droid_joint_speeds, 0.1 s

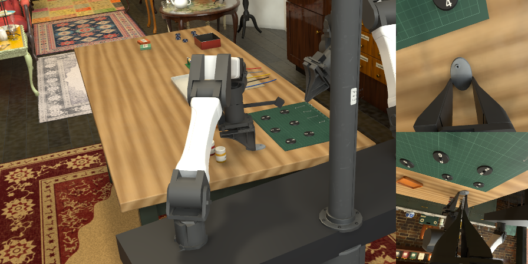R joints -12 30 91 72 38 -115, 437 -271 904, 3 80 -60, -99 -5 -11, 2. L joints 39 62 47 70 88 108, 432 -66 812, -2 -3 -100, -93 36 1, 33. Camera -771 611 1526, 83 -35 -43, -43 -90 -9

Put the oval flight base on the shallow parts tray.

[0.07, -0.08, 0.11, -0.07, -0.07, 0.02, 1.00, 0.01, 0.00, -0.05, 0.04, 0.03, 0.02, 0.63]
